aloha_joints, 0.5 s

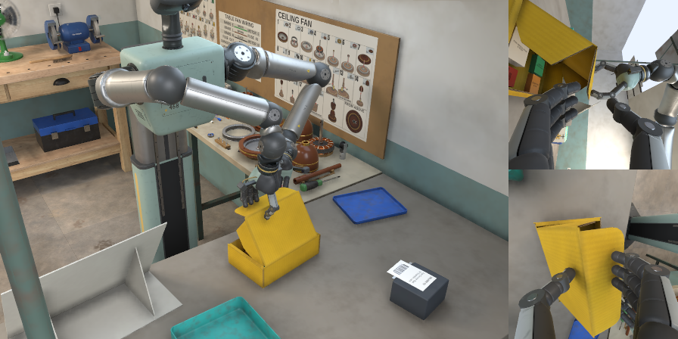R joints 110 0 -120 80 -67 37 -16, 503 14 1003, -22 -2 -97, -97 -9 22, 55, tips 0 -37 145, 23 35 146, 0 36 147, -23 36 146. L joints 46 74 -116 126 47 15 -137, 416 148 999, 66 -75 1, -3 -1 100, 43, tips 0 30 145, 23 -28 147, 0 -31 146, -23 -31 146. Torso joints 787. Base. Camera 1515 -747 1834, -70 52 -48, 59 80 0
[0.803, 1.299, -2.023, 2.203, 0.817, 0.260, -2.394, 0.34, 0.000, 0.030, 0.145, 0.023, -0.028, 0.147, 0.000, -0.031, 0.146, -0.023, -0.031, 0.146, 1.912, -0.006, -2.095, 1.397, -1.177, 0.639, -0.284, 0.44, 0.000, -0.037, 0.145, 0.023, 0.035, 0.146, 0.000, 0.036, 0.147, -0.023, 0.036, 0.146, 0.787, 0.000, 0.000, 0.000]

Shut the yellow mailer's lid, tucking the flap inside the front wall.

[1.183, 1.593, -1.748, 2.256, -0.181, 0.159, -2.148, 0.49, 0.000, 0.041, 0.145, 0.023, -0.039, 0.147, 0.000, -0.039, 0.147, -0.023, -0.039, 0.147, 1.911, -0.007, -2.097, 1.395, -1.176, 0.638, -0.285, 0.43, 0.000, -0.038, 0.145, 0.023, 0.035, 0.146, 0.000, 0.035, 0.147, -0.023, 0.035, 0.147, 0.787, 0.000, 0.000, 0.000]
